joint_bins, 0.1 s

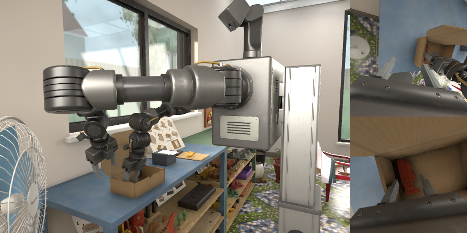R joints 82 -17 -110 59 -67 -15 -12, 565 91 50, 30 -1 -95, -1 -100 0, 54. L joints 90 53 -100 111 -54 -4 -37, 535 257 160, 25 -37 -89, -9 -93 36, 69. Torso joints 776. Base. Camera -152 871 447, 52 -85 -10, -86 -52 -1

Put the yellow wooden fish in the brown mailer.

137 135 130 148 122 129 144 155 129 128 128 128 127 128 128 161 127 128 128 128
